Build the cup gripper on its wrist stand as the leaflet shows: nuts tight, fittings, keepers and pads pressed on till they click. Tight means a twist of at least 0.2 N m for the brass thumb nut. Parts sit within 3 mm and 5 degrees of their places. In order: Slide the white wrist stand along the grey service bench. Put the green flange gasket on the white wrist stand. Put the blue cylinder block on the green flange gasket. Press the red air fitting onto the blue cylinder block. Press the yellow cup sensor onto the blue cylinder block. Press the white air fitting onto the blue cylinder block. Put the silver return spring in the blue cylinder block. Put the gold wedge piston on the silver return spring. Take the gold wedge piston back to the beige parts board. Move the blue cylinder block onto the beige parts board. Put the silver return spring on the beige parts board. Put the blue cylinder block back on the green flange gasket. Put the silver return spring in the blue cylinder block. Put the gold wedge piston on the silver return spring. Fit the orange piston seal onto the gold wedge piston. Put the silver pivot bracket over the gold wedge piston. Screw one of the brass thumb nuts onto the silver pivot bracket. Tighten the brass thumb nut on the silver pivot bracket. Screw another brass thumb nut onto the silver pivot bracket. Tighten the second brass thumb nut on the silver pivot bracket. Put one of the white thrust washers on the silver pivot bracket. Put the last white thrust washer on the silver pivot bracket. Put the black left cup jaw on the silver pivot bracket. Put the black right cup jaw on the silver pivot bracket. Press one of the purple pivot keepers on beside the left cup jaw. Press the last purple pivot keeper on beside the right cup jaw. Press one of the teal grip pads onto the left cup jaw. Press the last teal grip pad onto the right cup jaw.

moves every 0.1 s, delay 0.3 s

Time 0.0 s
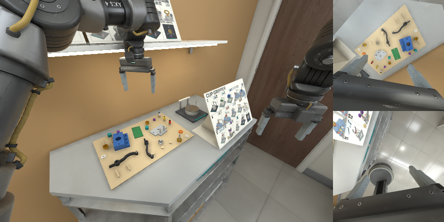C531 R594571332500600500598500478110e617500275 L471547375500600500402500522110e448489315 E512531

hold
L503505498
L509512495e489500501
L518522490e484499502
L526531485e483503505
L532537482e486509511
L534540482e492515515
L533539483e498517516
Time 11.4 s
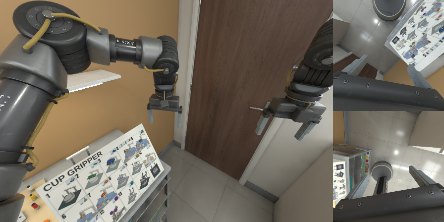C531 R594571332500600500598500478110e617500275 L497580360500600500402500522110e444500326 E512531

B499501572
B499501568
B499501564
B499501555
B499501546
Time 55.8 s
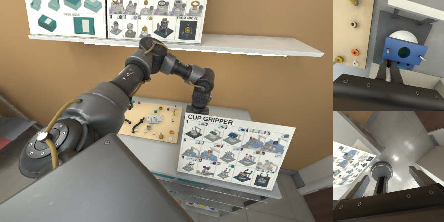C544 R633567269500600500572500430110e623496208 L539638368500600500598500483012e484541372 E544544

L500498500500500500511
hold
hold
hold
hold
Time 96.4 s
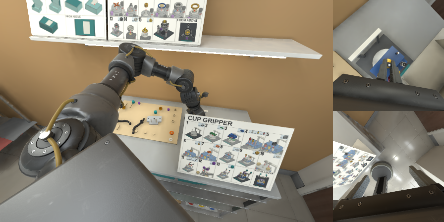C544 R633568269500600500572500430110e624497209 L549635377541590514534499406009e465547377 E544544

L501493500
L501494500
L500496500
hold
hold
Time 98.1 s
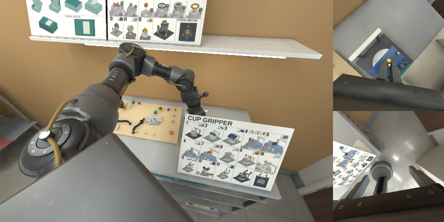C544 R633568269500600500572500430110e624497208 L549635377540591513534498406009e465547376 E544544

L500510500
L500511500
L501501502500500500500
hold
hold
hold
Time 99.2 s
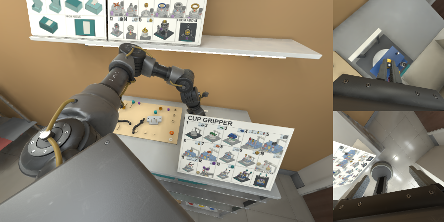C544 R633568269500600500572500430110e624497209 L549635377541590514534499406009e465547377 E544544

hold
L501502501
L501504501
L501506501
L501508501
L501510501
L501511501500500500500
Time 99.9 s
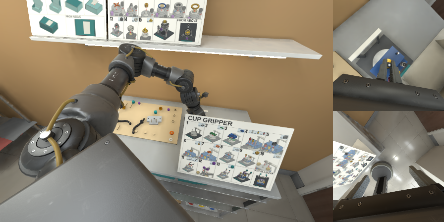C544 R633568269500600500572500430110e624497209 L549635377542590514534499406009e465547377 E544544

L500512501
hold
L501502502500500500515
L501502502500500500510
hold
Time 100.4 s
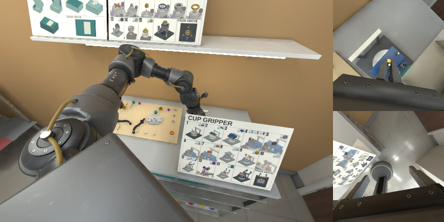C544 R633568269500600500572500430110e624497209 L550635378543589515534500406009e464548378 E544544

hold
hold
hold
L499497499498500504500
L499496499497500508500
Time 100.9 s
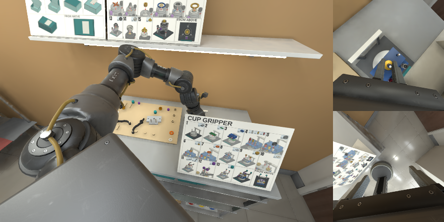C544 R633568269500600500572500430110e624497208 L549635377543589515534500406019e464548377 E544544

L498495498497500510500
L498496498497500510500
L498496498497500508500
L499498498498500505500
L499499499
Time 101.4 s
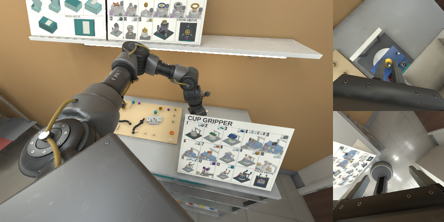C544 R633568269500600500572500430110e623497208 L549633377532594512534500406019e470544375 E544544

hold
hold
L500500500500500500481
hold
hold
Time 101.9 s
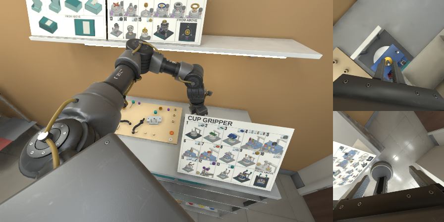C544 R633568269500600500572500430110e624497208 L548633376528596510534500406019e473543375 E544544

hold
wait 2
L500493500
L500486501
L499481501
L496482500
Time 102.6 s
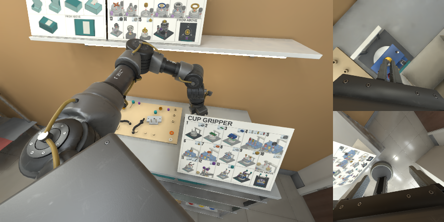C544 R633568269500600500572500430110e624497208 L548632376528596510534500406009e473543375 E544544

L488486501
L481492502
L478496504
L479497504
L484499503
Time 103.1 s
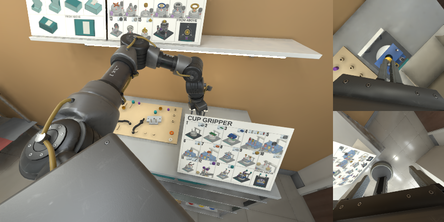C544 R633568269500600500572500430110e623497209 L544625377528596510534500406009e467539375 E544544

L491500501
L496500500
hold
hold
hold
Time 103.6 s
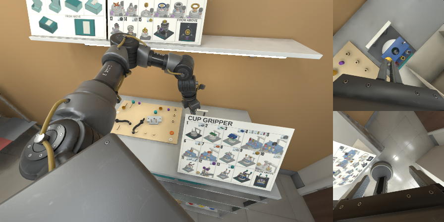C544 R633568269500600500572500430110e624497208 L538624378528596510534500406009e461539376 E544544

L494499500
L486499500
L471506501e475501500
L459515502499500500500
L450523500
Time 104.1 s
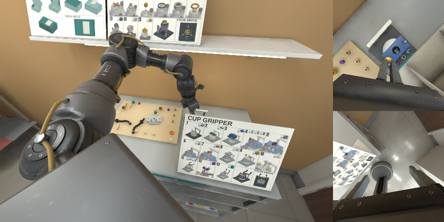C544 R633568269500600500572500430110e623497208 L535624378528596510534500406009e457539376 E544544

L447526498
L448527494499500500500
L449527490
L452527484499500501500
L457525480
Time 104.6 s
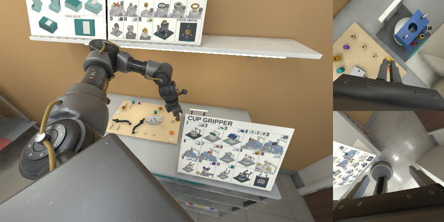C544 R633568269500600500572500430110e624497208 L514634379528596509534499406009e440543375 E544544

L468522482
L479518487499500500500
L489514493e492505497
L496511498e498502500
L499507500e502501500
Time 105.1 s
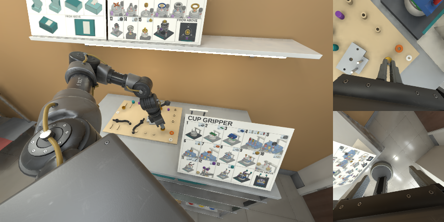C544 R633568269500600500572500430110e624497209 L493646371527596508534498406009e420552370 E544544

L500504500
L500502500
L500502500
hold
L500502500500500500515
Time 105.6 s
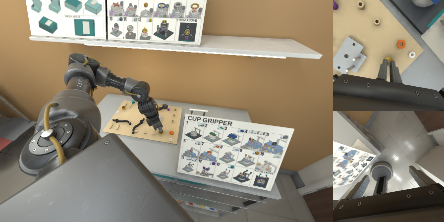C544 R633568269500600500572500430110e624497208 L491651370527596507534498406009e418554370 E544544

L500502500500500500513
hold
hold
hold
L500499499
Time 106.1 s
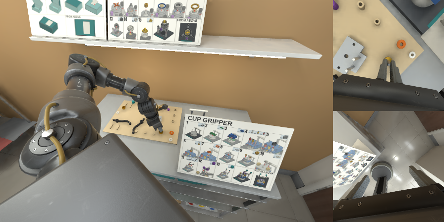C544 R633568269500600500572500430110e624497209 L491651370528596508534498406017e418554370 E544544

hold
hold
hold
hold
L500489500
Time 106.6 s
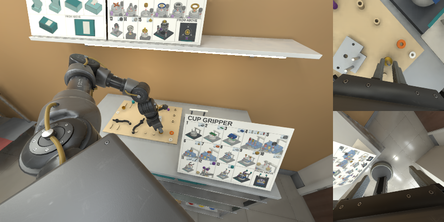C544 R633568269500600500572500430110e624497209 L491651370528596508534498406022e418554370 E544544

L500479500500499500500
L505473503500497501500
L512475506499493502500
L526480513498485504500
L539487519497478506500e561482519
L549489518497474507500
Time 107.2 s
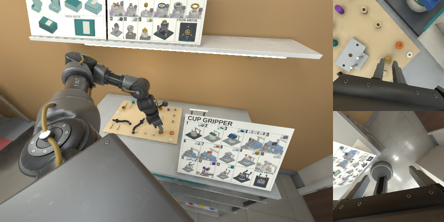C544 R633568269500600500572500430110e624497209 L492643371527596508537498407022e419550370 E544544

L552486513496472507500
L549479506496475506500
L545474501496477505540
L546480498496476504540
L550491497495474504540
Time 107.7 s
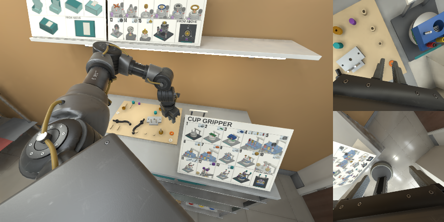C544 R633570269500600500572500430110e624497208 L513637378513599510571498430022e451543376 E544544

L553501496494473504540e565500488
L552506495493474503540e562499484
L540508495495480502540e548500485
L524508496497487501528
L510509498
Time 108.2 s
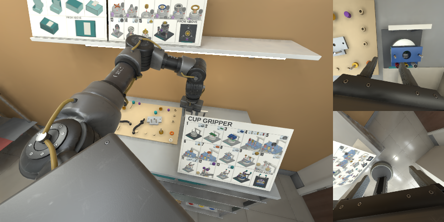C544 R633569269500600500572500430110e624497208 L536630377503600505593500463067e477540374 E544544

L503508500
L501506501
hold
hold
hold
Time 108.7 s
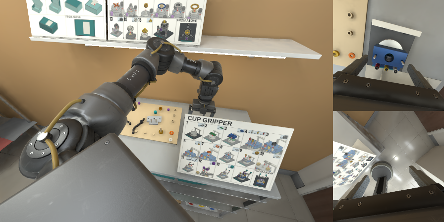C544 R633568269500600500572500430110e624497208 L548634375500600500599500483110e492542369 E544544

hold
hold
L499500500
L499500500
hold
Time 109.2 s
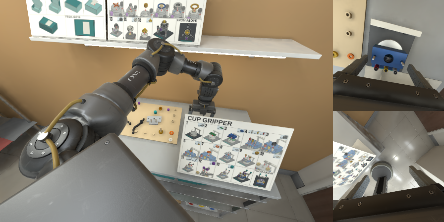C544 R633569269500600500572500430110e624497209 L548635375500600500598500483110e492542369 E544544

hold
hold
L500507500
L500514500
L500519500
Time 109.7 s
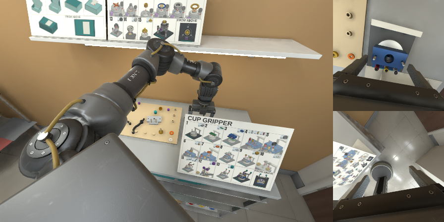C544 R633569269500600500572500430110e624497208 L548635375500600500598500483110e491542369 E544544

L500518500
L500514500
L500509500
hold
hold
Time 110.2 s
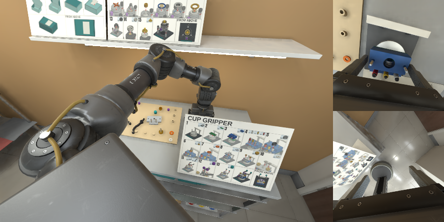C544 R633569269500600500572500430110e624497208 L548642375500600500598500483110e493547369 E544544

hold
L500500500500500500460
L499500500500500500460
L499500500500500500460
L499500500500500500460
L499500500500500500490
